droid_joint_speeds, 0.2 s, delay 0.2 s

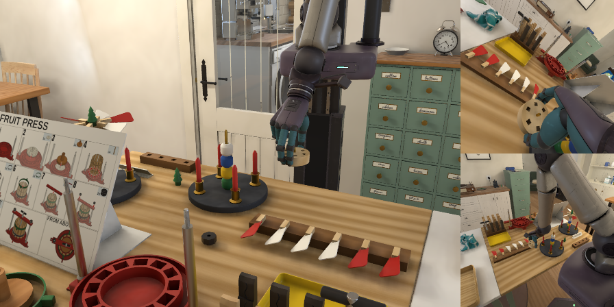R joints -19 46 -16 126 7 -25 17, 476 9 151, 0 0 -100, 97 -23 0, 64, tips 15 7 125, 24 86 125, 6 86 125, -9 41 58, -21 40 52. Torso joints 841. Base. Camera 1442 183 537, -88 -31 -36, -32 95 -3

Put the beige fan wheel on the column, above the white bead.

[0.98, -0.39, 0.26, 0.05, -0.98, 0.19, 0.10, 0.49, 0.000, 0.000, 0.000, 0.000, 0.000, 0.000, 0.000, 0.000, 0.000, -0.002, 0.006, -0.004, -0.003, 0.006, -0.006, 0.000, 0.000, 0.000, 0.00]
